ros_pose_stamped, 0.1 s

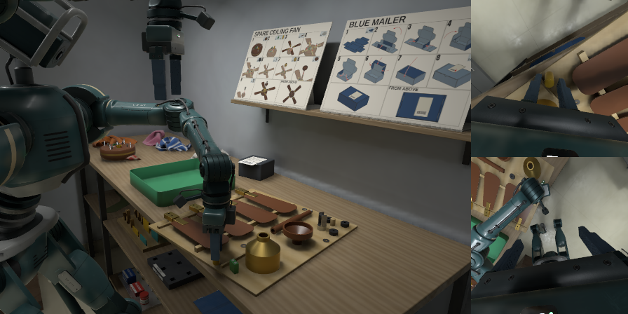R 405 -99 423, 0 0 -100, 0 -100 0, 110. L 495 -65 44, 0 0 -100, 2 100 0, 32. Base. Camera 591 -785 477, -7 96 -26, 100 7 1
right_pose: {position: {x: 0.4047, y: -0.0993, z: 0.4234}, orientation: {x: -1.000, y: 0.001, z: 0.000, w: 0.000}}
right_gripper: {position: 0.1100}
left_pose: {position: {x: 0.4955, y: -0.0651, z: 0.0438}, orientation: {x: -0.009, y: -1.000, z: 0.001, w: 0.001}}
left_gripper: {position: 0.0318}
base: {forward: 0.0000, left: 0.0000, turn_left: 0.000}

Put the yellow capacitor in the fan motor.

right_pose: {position: {x: 0.4047, y: -0.0995, z: 0.4233}, orientation: {x: -1.000, y: 0.001, z: 0.000, w: 0.000}}
left_pose: {position: {x: 0.4950, y: -0.0653, z: 0.0412}, orientation: {x: -0.009, y: -1.000, z: 0.001, w: 0.001}}
